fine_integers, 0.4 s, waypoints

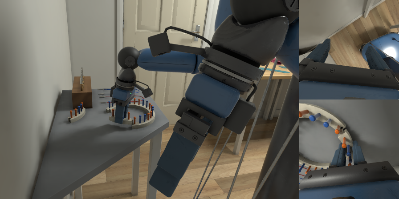R 422 -246 37, 11 -5 -99, 47 88 0, 22. L 386 230 214, 34 0 -94, -60 -78 -21, 94. Base. Camera 482 446 397, -21 -90 -38, -98 21 6
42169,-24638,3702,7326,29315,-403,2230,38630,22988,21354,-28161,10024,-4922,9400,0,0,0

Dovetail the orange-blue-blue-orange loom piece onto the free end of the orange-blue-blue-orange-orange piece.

42154,-24485,3380,7069,29376,-387,0,38638,22973,21408,-28118,10129,-5026,9400,-8,-17,0
